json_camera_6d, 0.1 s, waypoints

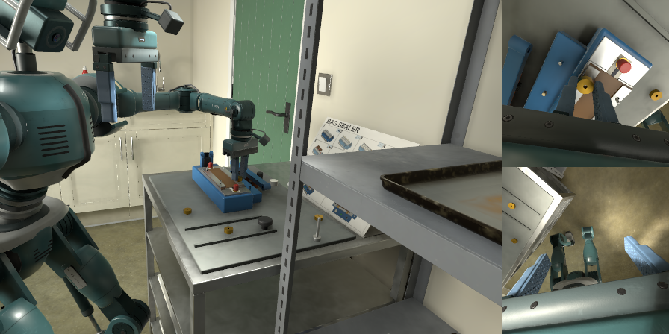R -195 -96 567, -5 95 31, -20 30 -93, 110. L -38 27 1112, -7 94 32, -70 18 -69, 24. Base. Camera 481, 5 -95 -31
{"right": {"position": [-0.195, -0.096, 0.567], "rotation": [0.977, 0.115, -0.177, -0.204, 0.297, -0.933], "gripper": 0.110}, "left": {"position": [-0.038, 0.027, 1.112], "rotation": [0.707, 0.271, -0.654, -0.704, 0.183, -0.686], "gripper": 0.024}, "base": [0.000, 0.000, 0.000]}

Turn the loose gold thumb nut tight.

{"right": {"position": [-0.195, -0.097, 0.566], "rotation": [0.977, 0.115, -0.177, -0.204, 0.297, -0.933], "gripper": 0.110}, "left": {"position": [-0.038, 0.026, 1.112], "rotation": [0.090, 0.324, -0.942, -0.994, -0.036, -0.107], "gripper": 0.016}, "base": [0.000, 0.000, 0.000]}
